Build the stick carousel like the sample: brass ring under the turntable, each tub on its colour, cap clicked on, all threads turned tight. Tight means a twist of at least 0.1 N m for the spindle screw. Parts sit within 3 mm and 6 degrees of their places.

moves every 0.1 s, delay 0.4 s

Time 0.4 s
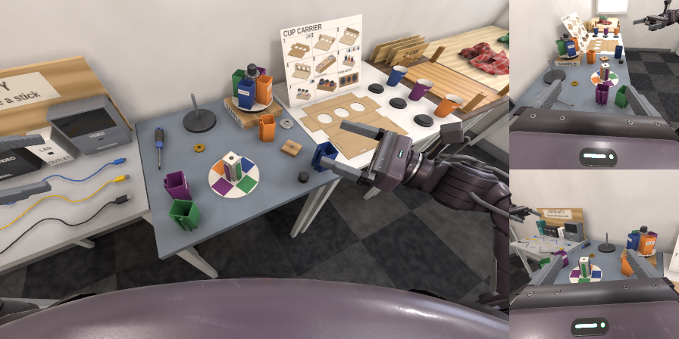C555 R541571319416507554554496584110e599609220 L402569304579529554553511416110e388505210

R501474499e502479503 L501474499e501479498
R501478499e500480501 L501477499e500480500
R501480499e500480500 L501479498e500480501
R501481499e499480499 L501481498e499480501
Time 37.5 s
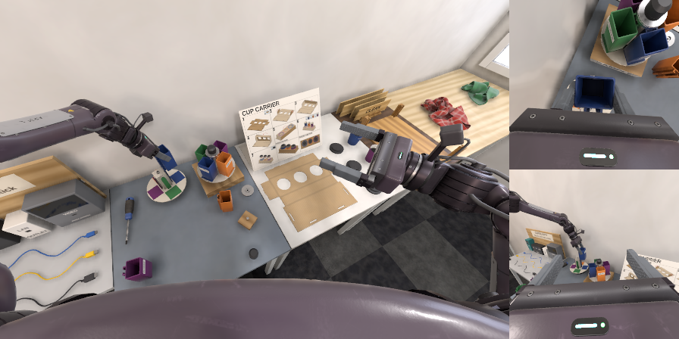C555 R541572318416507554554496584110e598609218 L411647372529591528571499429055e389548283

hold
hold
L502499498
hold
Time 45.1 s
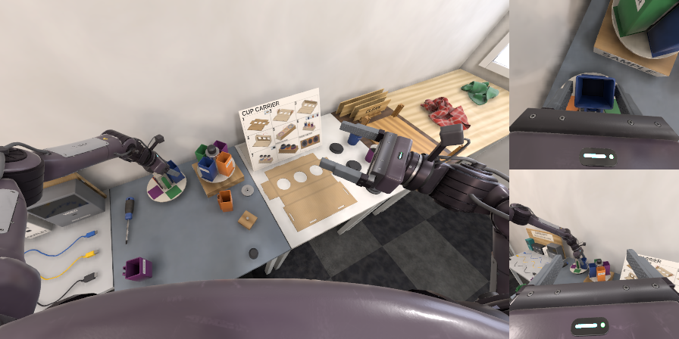C555 R541572318416507554554496584110e598609218 L410672372528592528572500430071e396562288

L498486469500472500500
L499494468500470500500
L499496468500469500500
L500497468500469500500
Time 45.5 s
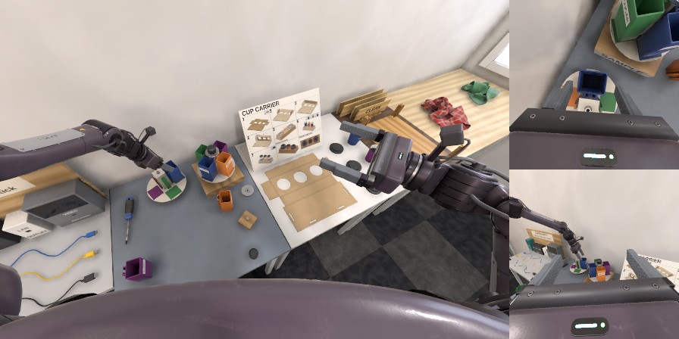C555 R541572318416507554554496584110e598609218 L408658368525592532578500438071e387554280

L499498467500469500503e493498485
L499498467500469500500
L499498466500469500500
L499500465500469500500
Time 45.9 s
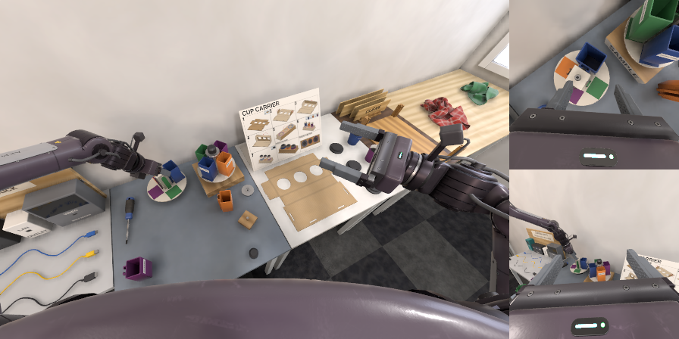C555 R541572318416507554554496584110e599609219 L407653353506591540599500484071e376552264

L498500466500469500500
L499500466500469500500
L499501465499469500500
L500501466499468500500e507502516
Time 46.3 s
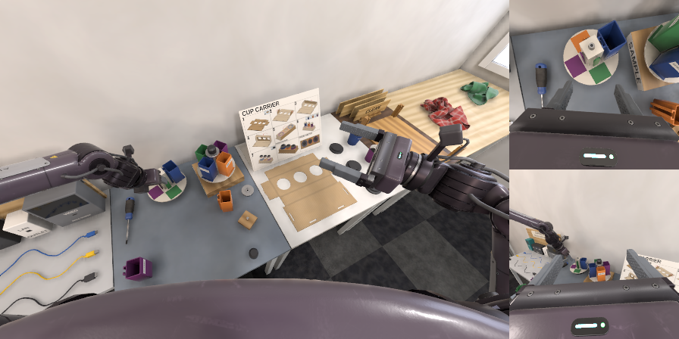C555 R541572318416507554554496584110e599609219 L407653340490591539597500525073e374552260

L500502465500468501500e507502518
L500503465500469501500
L500504463499468500503
L500504464500468500500e508502515
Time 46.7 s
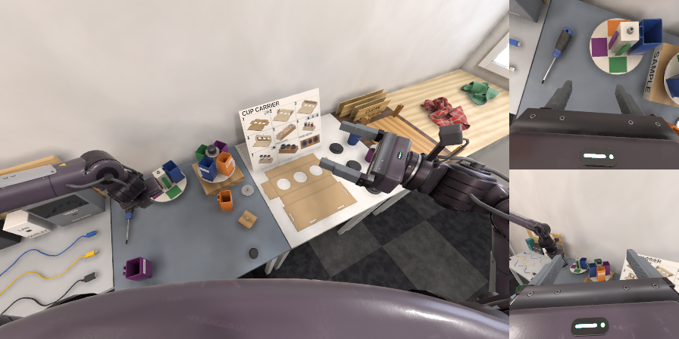C555 R541572318416507554554496584110e599609219 L406653325473591530575500567074e375553260

L501504464500469500500e508495516
L501504464500469500500e509492515
L501505464500468500500e506497509
Re500499501 L502506465500468500500e502502504
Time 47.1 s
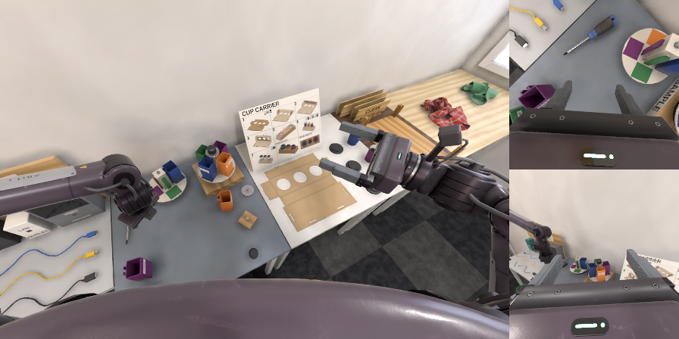C555 R541572318416507554554496584110e598609218 L406655310462591514535500594074e377555266

L502507464499468500500e501500501
L502508464500469500500e499500497
L503508465500469500500e495503491
L504508465500469500500e493505486
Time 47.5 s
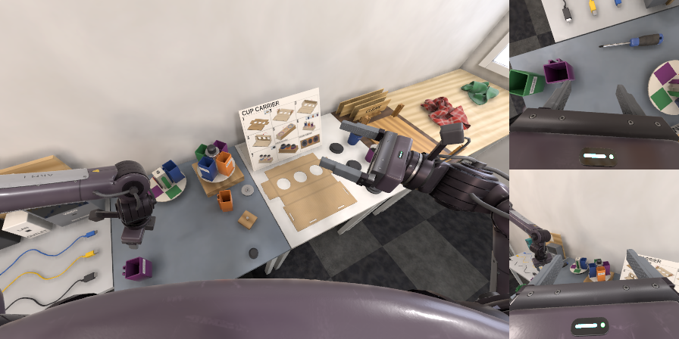C555 R541571318416507554554496584110e599608219 L406656292460591493483500599077e379552270

L504508466500469500503e492504483
L504509465500469500500
L504509466500469500500
L504508467500470500500
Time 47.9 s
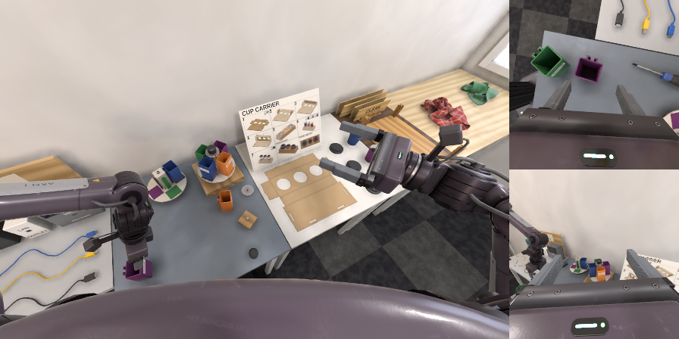C555 R541572318416507554554496584110e598609219 L407660279466591477444500583077e379553269

L504507470500472500500
L503506477500479500500
L503504485500486500500
L502501493500493500500
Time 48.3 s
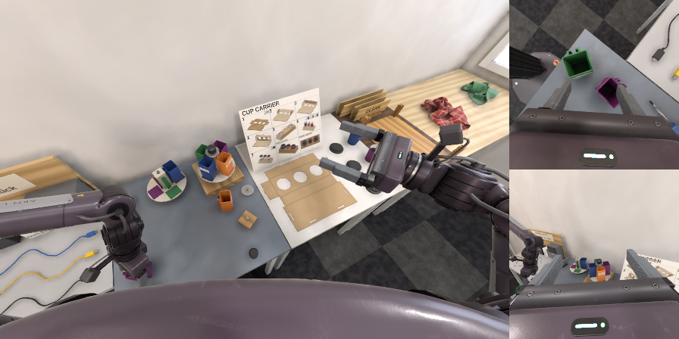C555 R541572318416507554554496584110e598609219 L409664264480591464412500548080e374555259

hold
hold
L500500499
L500501498
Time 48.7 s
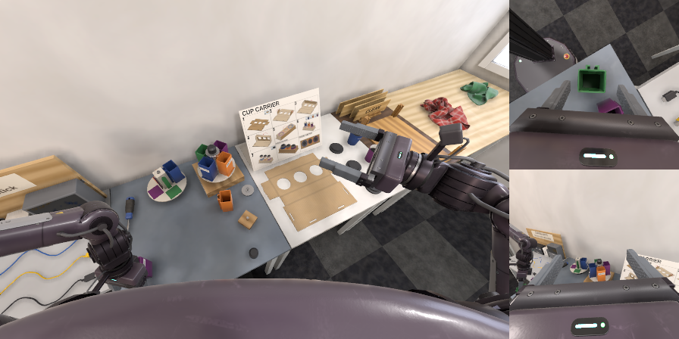C555 R541572319416507554554496584110e599609219 L410667254493591460401499515080e372555249

L501509496
L501517495
L501522494e503512507
L500522495500500499490
